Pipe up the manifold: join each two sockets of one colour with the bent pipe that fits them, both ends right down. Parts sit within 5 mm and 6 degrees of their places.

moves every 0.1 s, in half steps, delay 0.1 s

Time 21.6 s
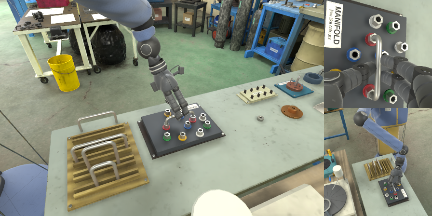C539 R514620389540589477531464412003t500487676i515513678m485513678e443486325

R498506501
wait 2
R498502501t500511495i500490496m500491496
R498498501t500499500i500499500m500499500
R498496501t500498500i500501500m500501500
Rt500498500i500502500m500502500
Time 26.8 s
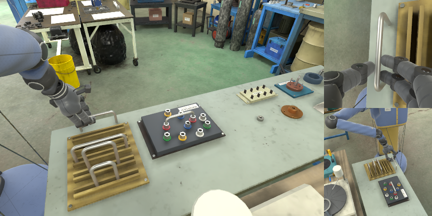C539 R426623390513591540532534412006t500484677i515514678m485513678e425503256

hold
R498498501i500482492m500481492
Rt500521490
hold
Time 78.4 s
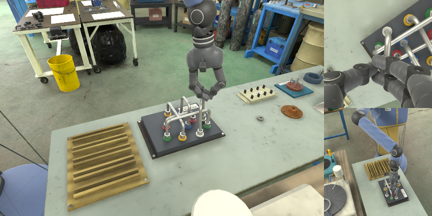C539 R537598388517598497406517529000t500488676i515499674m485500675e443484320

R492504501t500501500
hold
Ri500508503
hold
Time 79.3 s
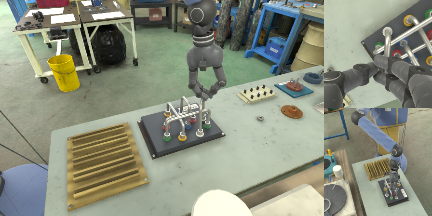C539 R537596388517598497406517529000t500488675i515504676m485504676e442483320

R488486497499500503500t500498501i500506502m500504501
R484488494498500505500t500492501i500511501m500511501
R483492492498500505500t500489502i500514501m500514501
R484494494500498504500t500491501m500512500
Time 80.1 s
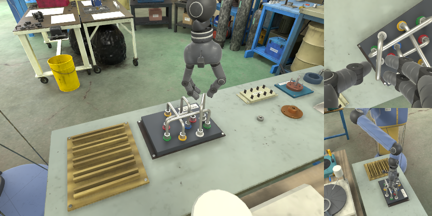C539 R533594385513599497405514528022t500477676i515521678m485521678e442481318

Rt500501500i500499500m500499500
hold
hold
hold
hold
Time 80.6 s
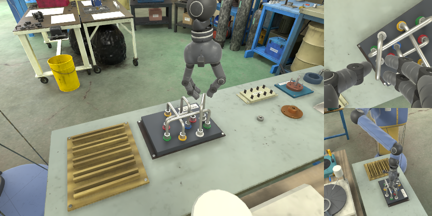C539 R533593386513599496405514528020t500478676i515521678m485520678e442481319

R496498500
hold
hold
hold
R499506503
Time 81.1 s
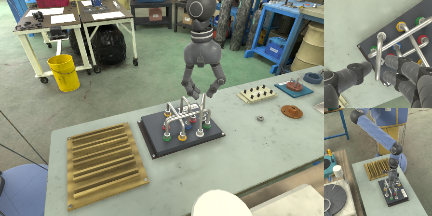C539 R533594385513599496405514528020t500478676i515521678m485520678e442481319

R499514503501502502500e504514514
R498518501
R498516501t500504500i500495500m500496500
R498510501i500494500m500495500
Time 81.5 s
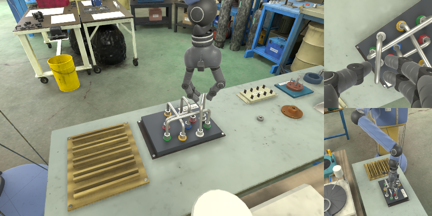C539 R533598385512599496405513528018t500479676i515520678m485519678e442483320

R498504501t500505500i500494500m500495500
Rt500505500i500494500m500495500
Rt500505500i500494500m500495500
Rt500499500i500499499m500495500
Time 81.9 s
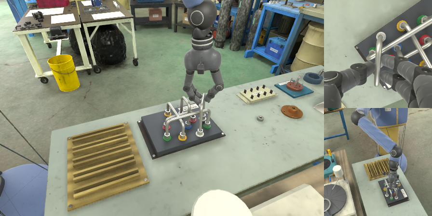C539 R533599385512599496405513528007t500484677i515514679m485514678e442484320

Rt500504498i500495498m500497499
R501498502501500502500t500513494i500489495m500491496
R504498500502500504500t500521490i500483493m500485493
R506496499502500506500t500522489i500482492m500483492
R506496499501500508500i500482492
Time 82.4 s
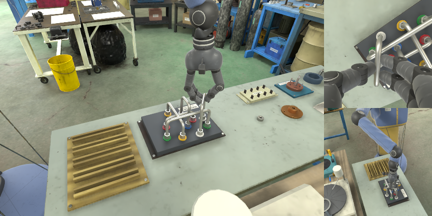C539 R534599385510599497405510529004t500486676i515512678m485512678e443485321

R504496500501500506500
R504496500502500504500
R502496499501500502500
hold
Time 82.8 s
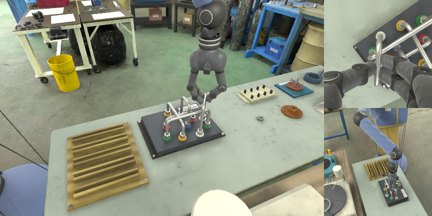C539 R535599385506600499404506529004t500486675i515512678m485512678e443486324

hold
R496498502
R496504502
R496508502
R496512502
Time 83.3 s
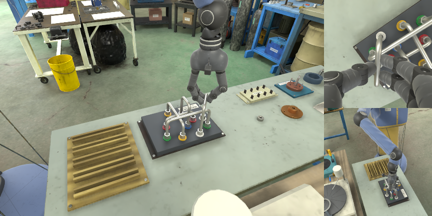C539 R535599385505600499404506529004t500486675i515512678m485512678e443486325

R496516502
R496518502
R498520501
R496522502
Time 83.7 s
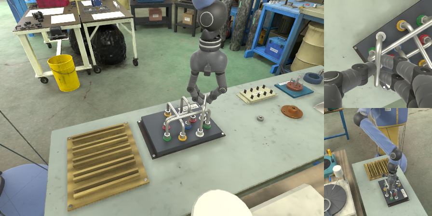C539 R535600385506600499404506529003t500486675i515512678m485512677e443487325

R496522502
R496516502
R496512502
R496508502
R496504502
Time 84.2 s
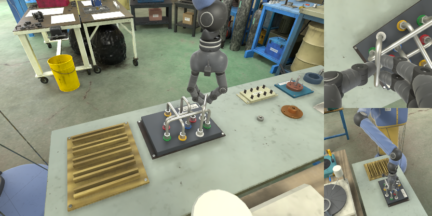C539 R536600385506600499404506529004t500486675i515512678m485512677e443487325

R496502502
hold
hold
R494500502t500511496i500491497m500492497
R496496502t500501500i500499500m500499500
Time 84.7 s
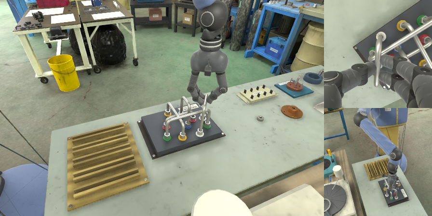C539 R536600385505600499404506529004t500486675i515512678m485512677e443487325

R496496502t500499500i500501500m500501500
Rt500498499i500503499m500503499
Rt500497499i500504499m500504499
Rt500495500i500507500m500506500
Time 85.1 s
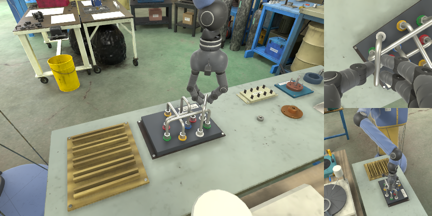C539 R535599385505600499404505529009t500483676i515514678m485514677e443486324

Rt500495501
R496494502t500498501
R496484502t500499501
R496474502t500495500i500505500m500506500
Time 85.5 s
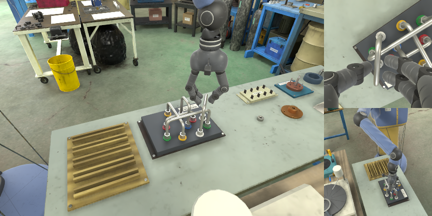C539 R535599385505600499404505529019t500478676i515520678m485519678e443486324

R489462500t500487500i500513500m500514500
R482454499t500481500i500519500m500520500
R467444495
R452440490
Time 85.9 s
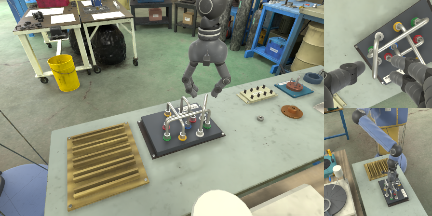C539 R531589384506600499404506529054t500461677i515537678m485537678e441480320

R442436488m500503500e482454458
R438438487e477444462
R441448489e477446471
R448462490e483464475
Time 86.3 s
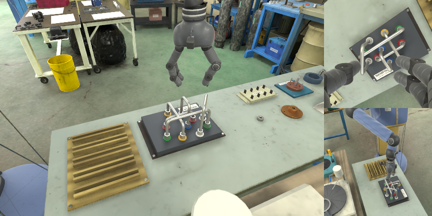C539 R519576381506600499404506529059t500458676i515540678m485540678e436466309

R462476492e489482481
R474486496e496494491
R486494497e502504499
hold
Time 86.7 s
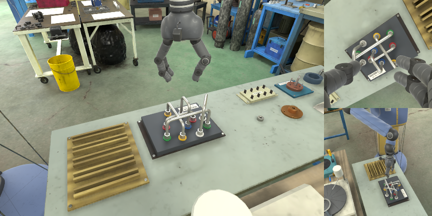C539 R513573380506600499404506529059t500458676i515540678m485540678e433463305

hold
hold
hold
hold
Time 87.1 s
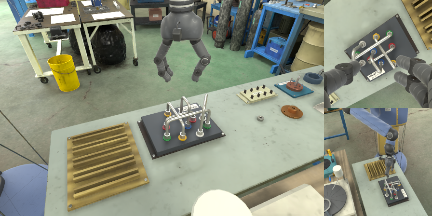C539 R513573380505600499404505529059t500458676i515540678m485540678e433463305

hold
hold
hold
hold
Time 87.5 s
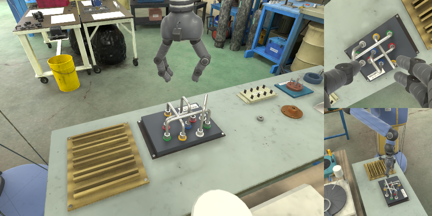C539 R513573380505600499404505529059t500458676i515540678m485540678e433463305

done
